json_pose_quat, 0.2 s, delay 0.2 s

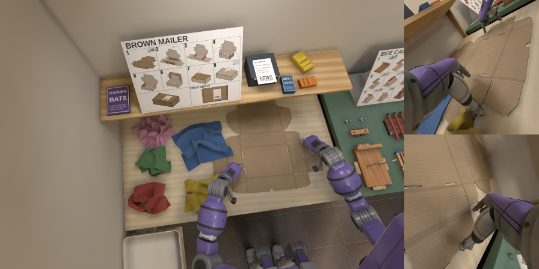R 606 -181 23, 4 -39 -92, 90 41 -14, 62, tips 14 -6 124, 16 100 126, 6 43 75, -10 40 66. L 529 229 27, 11 -11 -99, -69 70 -15, 62, tips 15 6 125, 15 -99 126, 6 -43 75, -10 -40 66. Base. Camera 351 402 1216, 32 -3 -95, -13 -99 -1
{"right": {"position": [0.606, -0.181, 0.023], "rotation": [0.122, 0.519, 0.831, -0.161], "gripper": 0.062, "thumb": [0.014, -0.006, 0.124], "index": [0.016, 0.100, 0.126], "middle": [0.006, 0.043, 0.075], "ring": [-0.010, 0.040, 0.066]}, "left": {"position": [0.529, 0.229, 0.027], "rotation": [0.030, -0.379, 0.922, -0.071], "gripper": 0.062, "thumb": [0.015, 0.006, 0.125], "index": [0.015, -0.099, 0.126], "middle": [0.006, -0.043, 0.075], "ring": [-0.010, -0.040, 0.066]}, "base": [0.000, 0.000, 0.000]}

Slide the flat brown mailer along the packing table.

{"right": {"position": [0.600, -0.177, 0.015], "rotation": [0.123, 0.518, 0.831, -0.160], "index": [0.016, 0.099, 0.126]}, "left": {"position": [0.534, 0.218, 0.019], "rotation": [0.029, -0.380, 0.922, -0.070]}}
